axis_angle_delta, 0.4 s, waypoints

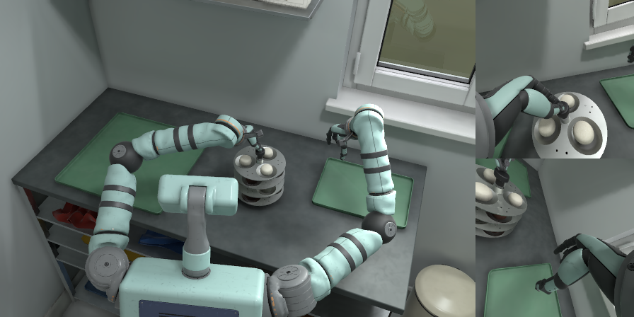R 618 -345 197, 0 0 -100, 87 50 0, 42, tips 12 2 104, 13 76 105, 5 36 62. L 591 -111 204, 7 -48 -87, -99 -13 -1, 0, tips 15 -35 104, 15 -42 105, 5 -36 55. Base. Camera -476 -177 1155, 73 9 -68, 12 -99 0

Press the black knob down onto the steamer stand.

right position: 0.2 0.0 -0.1; rotation: -0.78 0.62 -0.04 0.1; gripper: 4.2; thumb: 0.0 0.0 0.0; index: 0.0 0.0 0.0; middle: 0.0 0.0 0.0
left position: 0.2 -0.2 -0.7; rotation: 0.70 0.71 -0.05 0.9; thumb: -0.2 0.1 -0.1; index: -0.1 -0.2 -0.1; middle: 0.0 0.0 0.3
base: 0.0 0.0 0.0
